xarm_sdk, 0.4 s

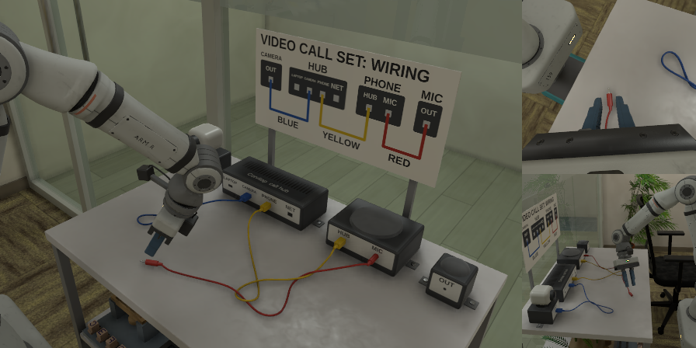R 404 -36 57, -25 43 -87, 86 51 1, 23. Base. Camera -12 -707 668, 64 58 -50, 68 -73 1
arm.set_servo_cartesian([403.6, -36.2, 56.7, 179.4, -29.8, 121.1])
arm.set_gripper_position(175)
base.move(0.0, 0.0, 0.0)

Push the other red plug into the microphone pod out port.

arm.set_servo_cartesian([403.6, -35.8, 48.4, 179.4, -29.9, 121.0])
base.move(-0.1, 0.0, 0.0)
